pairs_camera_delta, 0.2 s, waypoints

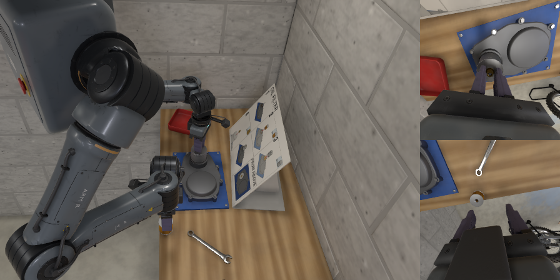R -129 225 1024, -7 72 69, 10 69 -71, 70. L -40 23 1292, -7 72 69, -33 64 -70, 21. Base. Camera 1879, 7 -72 -69

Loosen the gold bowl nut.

R: position x=+0 y=+0 z=+0 | L: position x=+0 y=+0 z=+0 rotation rx=+0.0 ry=+0.0 rz=-0.1 grip=-21 | base forward=+0 left=+0 turn_left=+0.0
